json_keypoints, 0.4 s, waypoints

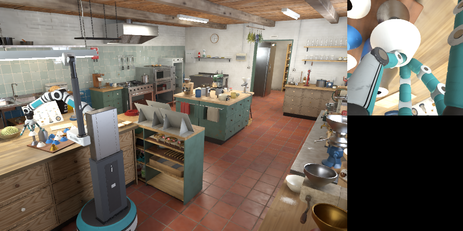R 707 308 154, 23 -5 -97, 94 -24 23, 5, tips 0 -10 145, 99 -32 141, 7 8 146, -6 8 147, -95 -31 143. Base. Camera -1758 1084 975, 59 -75 -30, -78 -62 0
{"arm": {"points": [679.8, 314.1, 270.7, 695.1, 310.6, 151.1, 718.8, 304.6, 156.9], "thumb": [0.0, -10.3, 145.2], "index": [98.5, -32.0, 141.0], "middle": [7.4, 8.4, 145.6], "ring": [-5.9, 8.3, 146.5], "little": [-95.0, -31.1, 143.1]}, "base": [0.0, 0.0, 0.000]}

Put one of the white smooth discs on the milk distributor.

{"arm": {"points": [679.8, 315.0, 270.5, 694.1, 311.7, 150.6, 719.6, 305.3, 156.9], "thumb": [0.0, -11.5, 145.5], "index": [100.0, -32.5, 140.3], "middle": [7.7, 9.7, 145.5], "ring": [-6.1, 9.6, 146.3], "little": [-96.5, -31.6, 142.6]}, "base": [-0.2, 0.0, 0.000]}
